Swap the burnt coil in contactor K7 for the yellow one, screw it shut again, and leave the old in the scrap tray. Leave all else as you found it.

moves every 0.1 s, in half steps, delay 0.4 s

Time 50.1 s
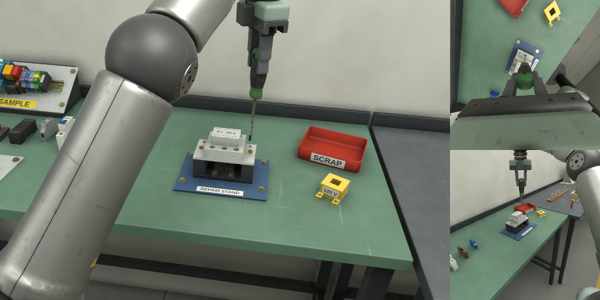C533 R517566434500600500522500402031e480538357

R471486505500606500500
R471490505500606500500
R470494503500606500500
R471498505500606500500
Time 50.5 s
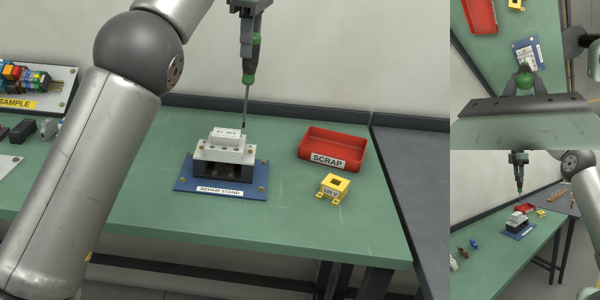C533 R512560434500600500446500416031e476537360

R469500504501606501500
R469502504501606501500
R469506504500606500500
R471512505500606500500
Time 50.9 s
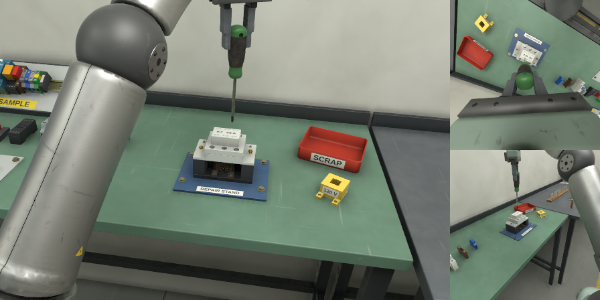C533 R505558436500600500402500481031e471535360

R472516504500606500500
R473520503500606500500
R476528505500606500500
R479534505500604500500e484490491
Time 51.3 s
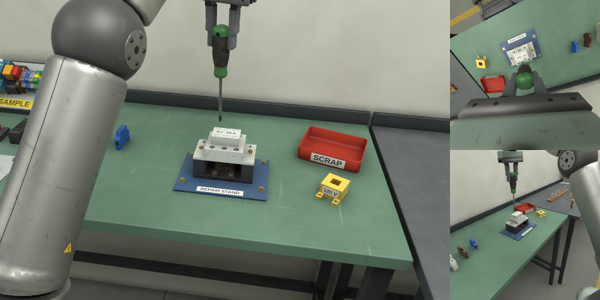C533 R499560437500600500418500557031e465532358

R485538502500598500500e488492489
R492538500501590501500e486492492
R496526502501590501500e486496498
R499514501500596500500
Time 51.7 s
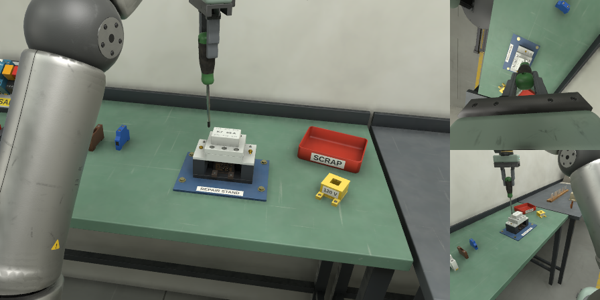C533 R493565437500600500484500599031e460530356

R500508500500602500500
R500506500500604500500
R500506500500602500500
R499506499500594500500
